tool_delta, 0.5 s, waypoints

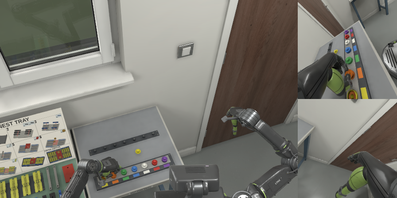R 414 1367 931, 0 100 0, -8 0 100, 96, tips 15 -12 123, 21 106 124, 4 106 125, -13 107 122, -28 104 102. L -175 1576 758, 5 100 2, -82 5 -57, 2, tips 17 -33 107, 19 -57 108, 6 -44 68, -10 -42 60, -22 -40 55. Base. Camera 2406, 0 78 62, 100 0 0

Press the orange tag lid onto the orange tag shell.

R500500500500500500500 L500501514500500500498t500498499i500504498m500500499r500500499l501500499 B500500500
